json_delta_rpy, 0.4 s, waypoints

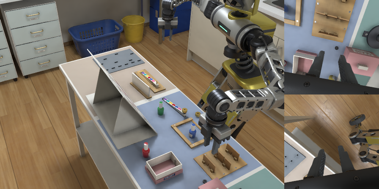R 269 -337 127, 0 0 -100, -95 31 0, 30. L 426 539 146, 0 0 -100, -22 98 0, 33. Base. Camera 864 1187 950, -22 -76 -61, -96 28 -1

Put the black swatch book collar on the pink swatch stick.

{"right": {"position": {"x": 0.0, "y": -0.1, "z": 0.0}, "rotation": {"roll": 0.0, "pitch": 0.1, "yaw": 0.0}}, "left": {"position": {"x": 21.6, "y": 32.0, "z": -75.8}, "rotation": {"roll": 0.3, "pitch": -0.2, "yaw": -0.1}, "grip": 0.23}}
